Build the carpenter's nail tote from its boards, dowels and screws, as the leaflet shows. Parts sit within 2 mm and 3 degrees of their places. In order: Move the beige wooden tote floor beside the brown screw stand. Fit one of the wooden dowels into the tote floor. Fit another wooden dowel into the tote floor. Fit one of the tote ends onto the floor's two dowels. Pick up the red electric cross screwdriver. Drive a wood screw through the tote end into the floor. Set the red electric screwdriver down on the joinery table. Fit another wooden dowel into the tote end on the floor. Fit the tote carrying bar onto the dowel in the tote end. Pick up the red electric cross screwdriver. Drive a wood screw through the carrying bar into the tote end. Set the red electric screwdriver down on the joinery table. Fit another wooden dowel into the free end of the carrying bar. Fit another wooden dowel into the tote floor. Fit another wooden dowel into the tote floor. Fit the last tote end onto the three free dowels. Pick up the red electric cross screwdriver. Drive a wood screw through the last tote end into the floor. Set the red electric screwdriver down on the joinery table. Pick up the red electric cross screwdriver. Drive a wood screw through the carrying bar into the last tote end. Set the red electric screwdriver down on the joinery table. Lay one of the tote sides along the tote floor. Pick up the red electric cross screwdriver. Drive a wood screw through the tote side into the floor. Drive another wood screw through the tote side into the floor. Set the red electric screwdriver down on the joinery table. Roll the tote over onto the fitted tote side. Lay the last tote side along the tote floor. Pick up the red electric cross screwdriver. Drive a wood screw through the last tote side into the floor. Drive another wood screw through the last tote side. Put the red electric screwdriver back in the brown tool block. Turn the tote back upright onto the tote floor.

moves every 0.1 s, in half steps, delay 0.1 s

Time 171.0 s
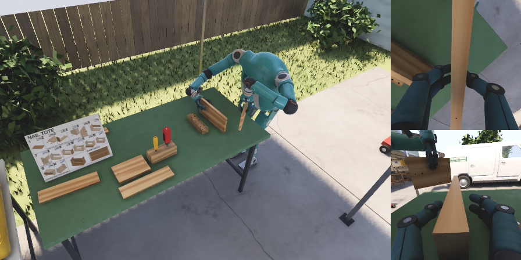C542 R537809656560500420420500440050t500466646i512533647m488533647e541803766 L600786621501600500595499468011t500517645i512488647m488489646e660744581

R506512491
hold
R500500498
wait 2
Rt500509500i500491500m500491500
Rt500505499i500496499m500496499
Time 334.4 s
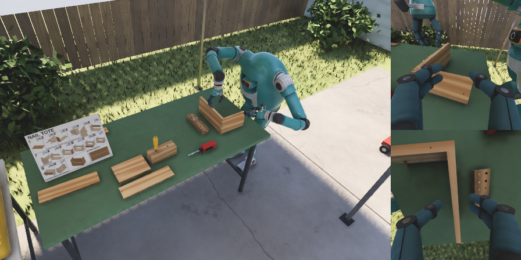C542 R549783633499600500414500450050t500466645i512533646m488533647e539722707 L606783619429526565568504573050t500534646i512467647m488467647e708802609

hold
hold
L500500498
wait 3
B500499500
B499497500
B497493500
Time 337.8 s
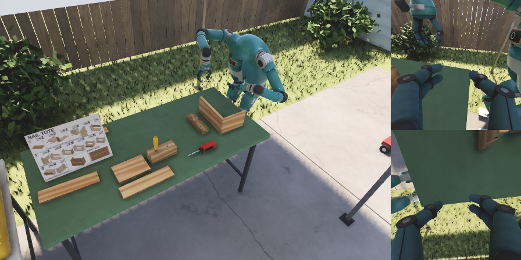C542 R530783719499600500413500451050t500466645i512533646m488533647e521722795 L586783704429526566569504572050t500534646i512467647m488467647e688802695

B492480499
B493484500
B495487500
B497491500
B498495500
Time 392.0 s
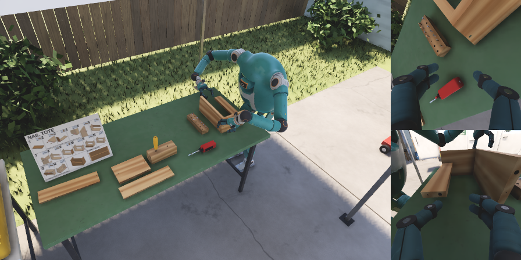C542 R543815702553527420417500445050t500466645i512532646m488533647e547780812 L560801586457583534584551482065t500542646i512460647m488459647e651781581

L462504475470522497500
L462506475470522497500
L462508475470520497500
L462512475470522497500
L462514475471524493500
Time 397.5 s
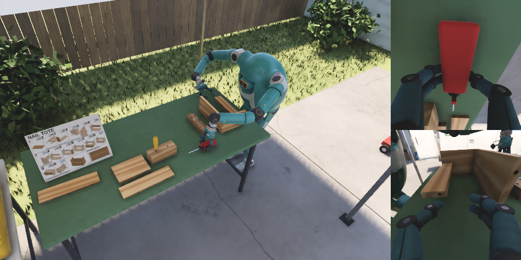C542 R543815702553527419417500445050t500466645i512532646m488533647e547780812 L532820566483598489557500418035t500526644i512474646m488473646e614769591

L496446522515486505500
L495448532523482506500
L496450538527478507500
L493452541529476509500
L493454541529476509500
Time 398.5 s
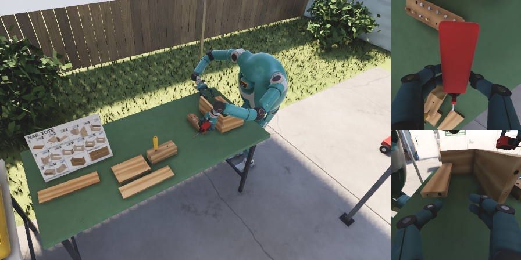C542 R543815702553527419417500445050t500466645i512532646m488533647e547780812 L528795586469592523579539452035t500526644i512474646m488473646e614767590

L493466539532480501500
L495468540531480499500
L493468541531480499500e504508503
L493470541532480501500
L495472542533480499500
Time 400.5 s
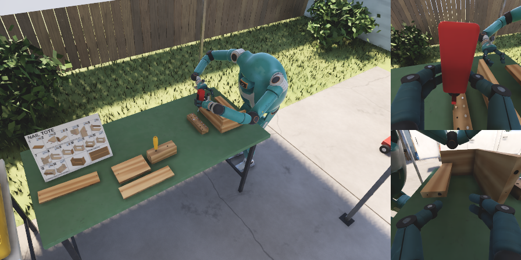C542 R543815702553527420417500445050t500466645i512532646m488533647e547780812 L519775631452530582588510547035t500526644i512474646m488473646e611790605

L495514530526496492500
L497524516515498496500
L499532506
L500522500
hold
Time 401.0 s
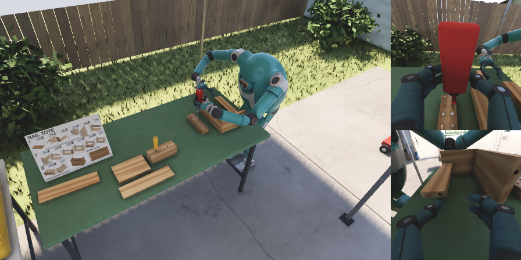C542 R543815702553527419417500445050t500466645i512532646m488533647e547780812 L518780637452520585587499549035t500526644i512474646m488473646e612796610

hold
L500510502498500498500t500462480m500533486
L497520504
L497524504498500500500
L497522504
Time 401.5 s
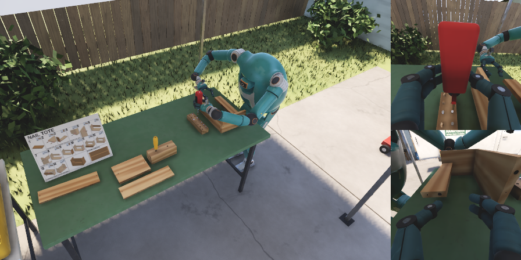C542 R543815702553527420417500445050t500466645i512532646m488533647e547780812 L518784637452521585587498549035t500526644i512474646m488473646e612797610

L497516504498500500500
L500510502
L500506502
L500506502
L500506502
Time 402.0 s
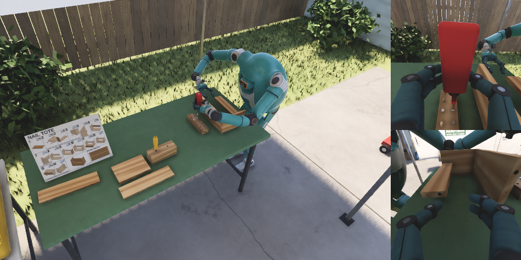C542 R543815702553527419417500445050t500466645i512532646m488533647e547780812 L517787638452522585587499549035t500526644i512474646m488473646e613798611

L500506500
L500508500
L500510500
hold
L500510498
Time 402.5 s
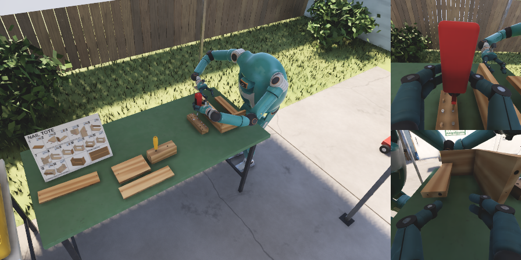C542 R543815702553527419417500445050t500466645i512532646m488533647e547780812 L517788638452521585587499549035t500526644i512474646m488473646e613798611

hold
hold
hold
hold
L500496498
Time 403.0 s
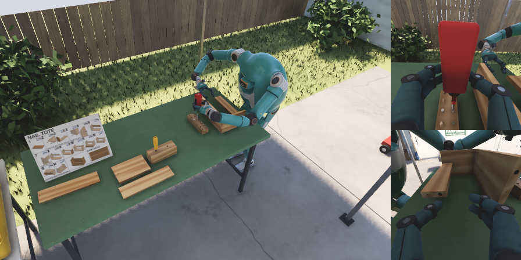C542 R543815702553527419417500445050t500466645i512532646m488533647e547780812 L517788638452521585587499549035t500526644i512474646m488473646e613798611

L500484498
L500474500
L500468500
L500470500
L500468500
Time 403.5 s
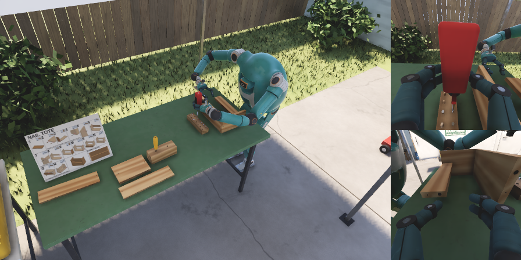C542 R543815702553527419417500445050t500466645i512532646m488533647e547780812 L517784638452522585587499549035t500526644i512474646m488473646e612796610

L500468500
L500468500
L502468500
L502470500
L500482500
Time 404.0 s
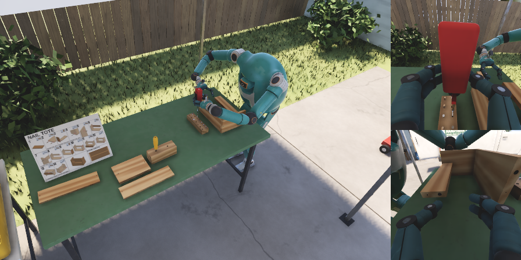C542 R543815702553527419417500445050t500466645i512532646m488533647e547780812 L517775638452522585587499549035t500526644i512474646m488473646e610793609

L500494500
L500498500
hold
R500498502t500496500i500505500m500504500
R497486506t500487500i500513500m500513500
R498476512498500500500t500483500i500518500m500517500
R512484514493502495500t500486500m500514500
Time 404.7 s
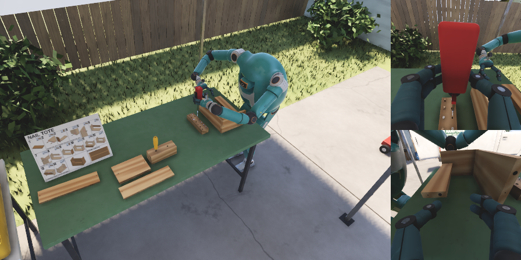C542 R542813702553527419417499445064t500459646i512540647m488540647e547779813 L517774638452522585587499549035t500526644i512474646m488473646e610793609

R528498515486504489500e544540516
R542514513478504486500e569578512
R551522511474504483500e578582507
R547522510478504486500
R535516506483504491500
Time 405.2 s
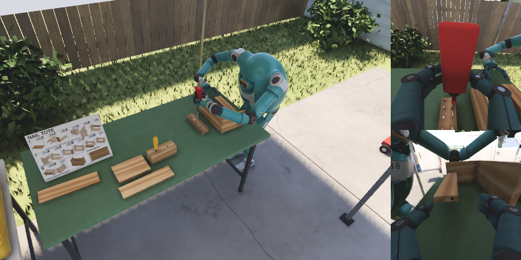C542 R552814706552507415415500448086t500448646i512551646m488550647e563794817 L517774638452522585587499549035t500526644i512474646m488473646e610792609

R520510503491502494500
hold
hold
R509500485
R519500471
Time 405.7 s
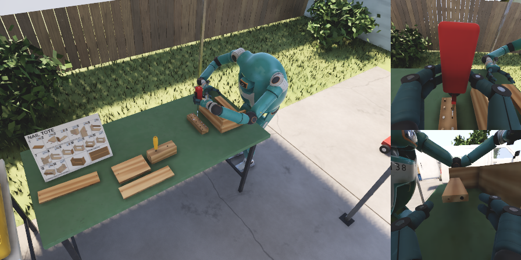C542 R555816706551500414414500449086t500448646i512551646m488551647e566797816 L517774638452522585587499549035t500526644i512474646m488473646e610792609

R525500462
R525500460
R525500458
R526500456
R525500458e488514478
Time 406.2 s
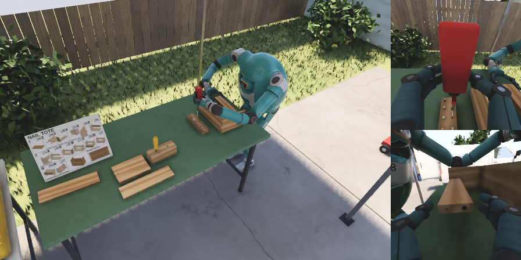C542 R562816696551500414414500449086t500448646i512551646m488551647e565802811 L517774638452522585587499549035t500526644i512474646m488473646e610792609

R525500462e487512480
R520500469e491512482
R514500476e494510487
R511500482e496506489
R511500486
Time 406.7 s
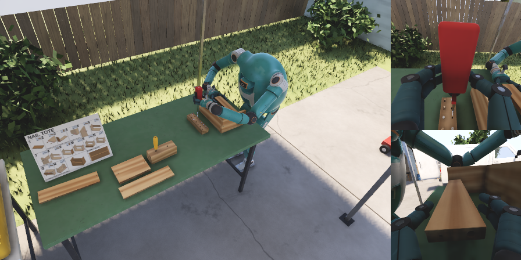C542 R567816687551500414414500449086t500448646i512551646m488551647e563804807 L517774638452522585587499549035t500526644i512474646m488473646e610793609

R506500491
hold
hold
hold
Rt500511500i500491500m500492500
Rt500514500i500487500m500488500
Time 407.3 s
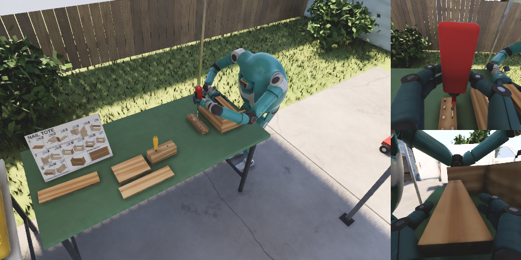C542 R568816685551500414414500449083t500450646i512550646m488549647e563805806 L517774638452522585587499549035t500526644i512474646m488473646e610793609

Ri500488500m500488500
Ri500488500m500488500
Rt500503500i500488500m500488500
Rt500500499i500500501m500500499
Rt500512498i500494499m500494499
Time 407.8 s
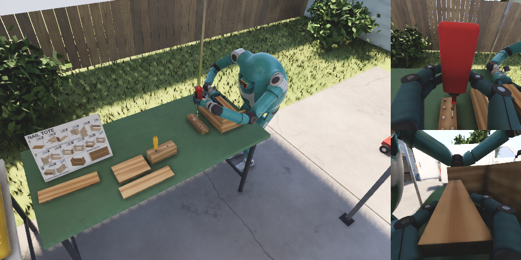C542 R568816685551500414414500449057t500461645i512535647m488535647e563805806 L517774638452522585587499549035t500526644i512474646m488473646e610793609

Rt500530491i500482495m500482495
Rt500542483i500468489m500469490
Rt500541483m500469490
Rt500543482i500464488m500467490
Rt500542481i500461486m500483495
Rm500491498
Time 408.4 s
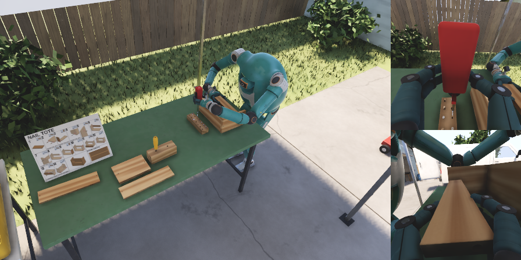C542 R568816685552500414414500448043t500466644i512535646m488518642e563805806 L517774638452522585587499549035t500526644i512474646m488473646e610793609

Rt500540483i500462487m500493499
hold
Rt500539484i500463487m500494499 L505498493495502505500
Rt500538485i500464488 L516494480486508512500t500463481i500533486
L523492470479512519500
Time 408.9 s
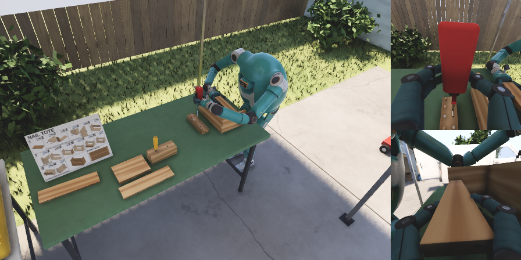C542 R568816685552499415415500448044t500466644i512535646m488518643e563805806 L519774636453524585588505547035t500526644i512474646m488473646e610792607

Rm500495500 L526490466474514522500
L528490464474514524500
L528490464474516524500
L528492464474516522500
Rt500537486m500496500 L526490464474516522500
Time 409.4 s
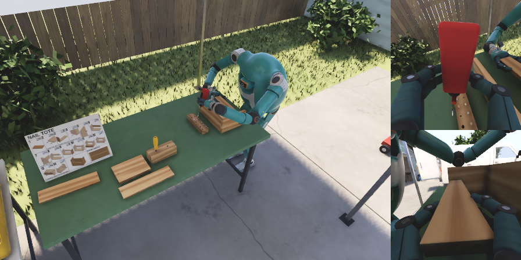C542 R568816685552499415415500448044t500466644i512535646m488518643e563805806 L526772627459536584589533530035t500526644i512474646m488473646e612786601

L526490464474516522500
L528490464476518522500
L528490464476520522500
L528490466476522520500e510470475
L528492466476520520500e520466469
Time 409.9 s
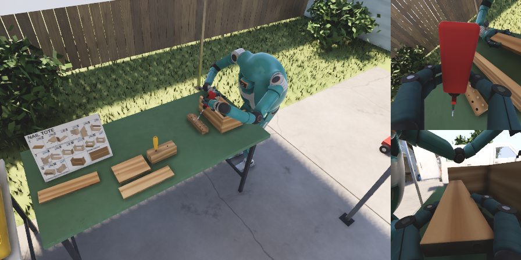C542 R568816685552499415415500448044t500466644i512535646m488519643e562805806 L534769617465547581583555504035t500526644i512474646m488473646e615779595

L530494467476520520500e525470470
L534494469476522522500e528468468
Ri500465488m500497501 L535498472478524521500e534468467
L540498470481524519500e534470469
L543502473481524519500e535474472
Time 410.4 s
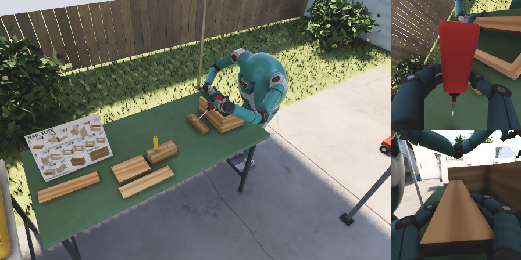C542 R568816685552499414414500448044t500466644i512535646m488519644e562805806 L544769609471558576569568475035t500526645i512474646m488474646e623771586

L545506475481526519500e541472473
Rt500535487m500497500 L547506476479526519500e543472473
L547506476479526519500e543476477
L547508476481526517500e542478479
L547506476483528517500e542474481
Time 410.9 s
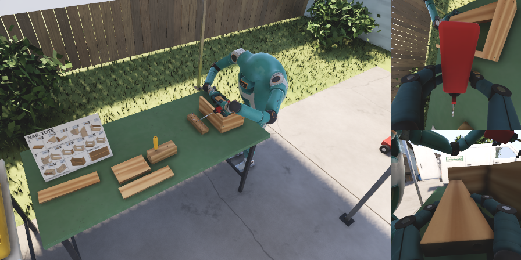C542 R568816685552499414414500448044t500466644i512535646m488519644e562805806 L556771602478567570547571447035t500526645i512474646m488474646e634764579

L546506477483528517500e540474482
Rt500536487m500498501 L546504477483530515500e537474486
L546506477483530515500e537474488
L546506477483530515500e536480490
L548508478483530515500e538478490
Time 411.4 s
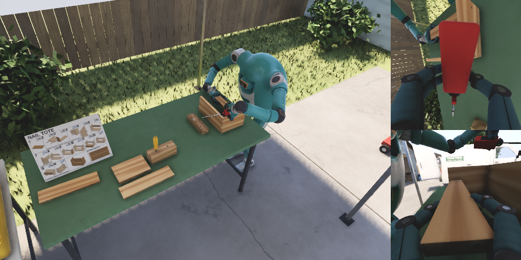C542 R568816685552499415415500448044t500466644i512535646m488519644e562805806 L569773596485575564518566427035t500526645i512474646m488474646e645758576

L550512480484532513500e542478491
L552510482485532514500e544482493
L556516483486532512500e541502497
L560518484488532512500
Rm500499501 L563522486488532512500
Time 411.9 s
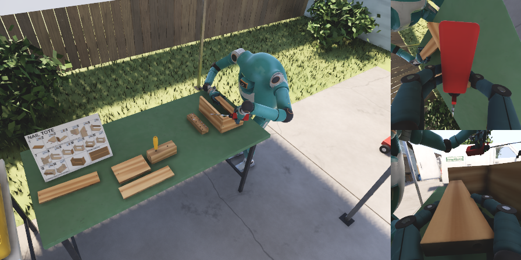C542 R568816685552499415415500448044t500466644i512535646m488519644e563805805 L584778591493582556487555418035t500526645i512474646m488474646e657756574

L567522489488534512500
L567522489486534512500
Rt500535487 L565522489486534510500
L565522489488534510500
L567522489490536509500
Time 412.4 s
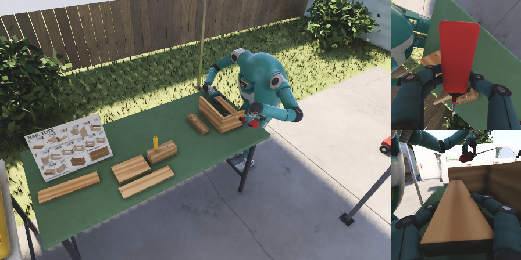C542 R568816685552499415415500448044t500466644i512535646m488519644e563805805 L602785588500588547455542421035t500526645i512474646m488474646e673753575

L567522489491536507500
L565522489491536507500
L565522489491536507500e558458516
L565522489493534507500
L561520490493532505500
